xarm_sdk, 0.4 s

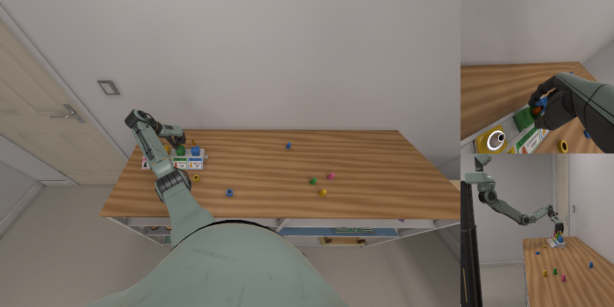R 681 349 121, 0 0 -100, 58 -82 0, 7, tips 2 37 149, 37 72 150, 8 54 84, -14 49 75. Base. Head 5 50. Camera 106 6 758, 64 5 -77, 8 -100 0
arm.set_servo_cartesian([680.9, 349.3, 120.9, 179.8, -0.2, 35.3])
arm.set_gripper_position(50)
arm.move_thumb(2.0, 37.0, 148.9)
arm.move_index(36.8, 71.9, 150.3)
arm.move_middle(7.8, 53.9, 83.7)
arm.move_ring(-14.2, 49.2, 74.7)
base.move(0.0, 0.0, 0.0)
head.move(4.6, 50.4)

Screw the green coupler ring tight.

arm.set_servo_cartesian([681.0, 349.5, 120.9, 179.8, -0.2, 35.3])
arm.set_gripper_position(130)
arm.move_thumb(5.7, 29.1, 148.8)
arm.move_index(32.6, 80.6, 150.1)
arm.move_middle(7.8, 53.8, 82.9)
arm.move_ring(-14.2, 49.2, 73.9)
base.move(0.1, 0.0, 0.0)
head.move(4.7, 50.4)
